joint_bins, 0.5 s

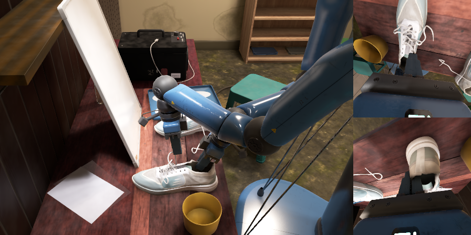R joints -44 -7 97 -15 -70 40, 394 15 57, 42 6 -91, -12 99 1, 8. L joints -25 20 79 -1 -112 -142, 470 39 129, -20 11 -97, 23 -96 -15, 0. Torso joints 497. Base. Camera 293 772 825, 19 -78 -60, -97 -25 1

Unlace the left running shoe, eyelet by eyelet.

128 128 128 128 128 128 0 138 120 191 168 128 140 0 128 128 128 128
